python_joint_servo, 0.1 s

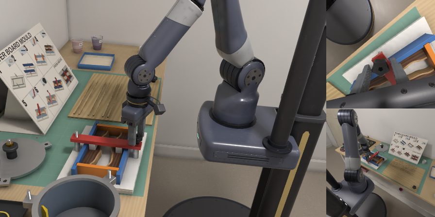R joints -29 32 109 0 39 -129, 371 174 898, 0 0 -100, 37 93 0, 43. Torso joints 523. Base. Camera 277 1021 1501, 2 -86 -50, -99 -7 8
arm.servo_j([-0.509, 0.560, 1.903, 0.000, 0.678, -2.257])
arm.gripper.move(0.043)
torso.move(0.523)
base.move(0.000, 0.000, 0.000)

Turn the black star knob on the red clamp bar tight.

arm.servo_j([-0.512, 0.561, 1.903, -0.001, 0.677, -2.312])
arm.gripper.move(0.021)
